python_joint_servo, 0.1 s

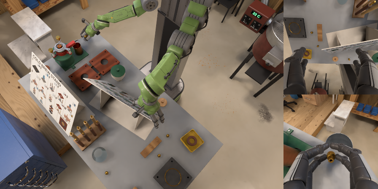R joints 33 -35 27 83 138 45 -56, 334 -457 48, 34 -60 -73, -87 -49 0, 0, tips 19 -10 143, 18 6 141, -18 18 145, -18 -18 145. L joints 18 -9 84 37 120 148 -167, 502 332 313, 0 0 -100, 0 -100 0, 126, tips 18 74 147, 18 -74 147, -18 -74 147, -18 74 147. Torso joints 829. Base. Camera 764 528 1188, -32 -29 -90, -71 70 3
right.servo_j([0.574, -0.612, 0.471, 1.446, 2.400, 0.791, -0.979])
right.gripper.move(0.000)
right.move_thumb(0.019, -0.010, 0.143)
right.move_index(0.018, 0.006, 0.141)
right.move_middle(-0.018, 0.018, 0.145)
right.move_ring(-0.018, -0.018, 0.145)
left.servo_j([0.307, -0.152, 1.474, 0.640, 2.097, 2.575, -2.922])
left.gripper.move(0.126)
left.move_thumb(0.018, 0.074, 0.147)
left.move_index(0.018, -0.074, 0.147)
left.move_middle(-0.018, -0.074, 0.147)
left.move_ring(-0.018, 0.074, 0.147)
torso.move(0.829)
base.move(0.000, 0.000, 0.000)

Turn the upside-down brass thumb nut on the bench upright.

right.servo_j([0.497, -0.579, 0.325, 1.458, 2.047, 0.650, -0.529])
right.move_thumb(0.019, -0.011, 0.142)
right.move_middle(-0.018, 0.005, 0.140)
right.move_ring(-0.018, -0.005, 0.141)
left.servo_j([0.307, -0.150, 1.473, 0.640, 2.097, 2.574, -2.922])
